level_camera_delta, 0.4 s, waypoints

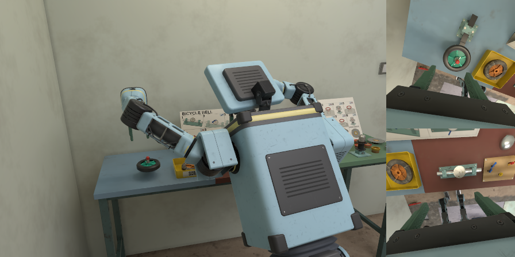R 239 421 1373, 0 100 0, 95 0 32, 110. L -287 444 1329, 0 100 1, 93 0 36, 70. Base. Camera 669, -1 29 96, 100 4 0

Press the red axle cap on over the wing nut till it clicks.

done
